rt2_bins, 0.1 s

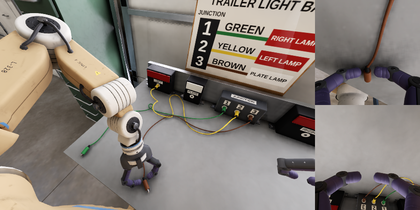R 283 -222 180, 17 0 -99, 0 100 0, 20, tips 0 -18 130, 0 18 130. L 198 110 3, -26 -28 -93, 73 -68 0, 20, tips 0 19 130, 0 -18 131. Base. Head 21 45. Camera 106 29 477, 66 25 -71, 36 -93 0

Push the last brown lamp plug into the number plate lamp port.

0 128 128 128 128 128 128 215 128 128 128 128 128 128 128 128 127 128 128 128 213 128 128 128 128 128 128 128 128 128 128 128
